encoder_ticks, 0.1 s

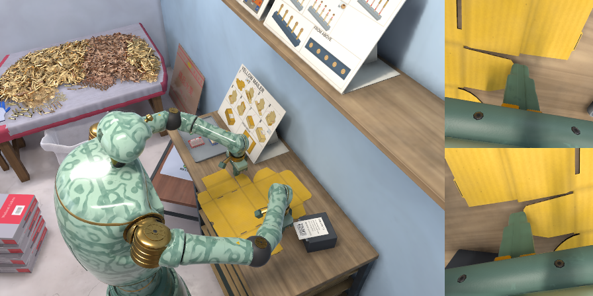R joints 77 25 -86 70 100 -99 78, 561 -185 25, 0 -10 -100, 1 100 -10, 0. L joints 79 22 -91 70 101 -97 80, 558 162 25, 0 11 -99, 0 99 11, 0. Torso joints 308. Base. Camera 21 -848 1346, 30 64 -71, 89 -46 -4
2919,2335,1068,2849,3180,923,2931,0,2946,2302,1015,2845,3197,943,2960,0,308,0,0,2048

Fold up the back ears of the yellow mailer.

2931,2331,1070,2861,3197,911,2947,0,2958,2297,1019,2855,3214,933,2973,0,307,0,0,2048
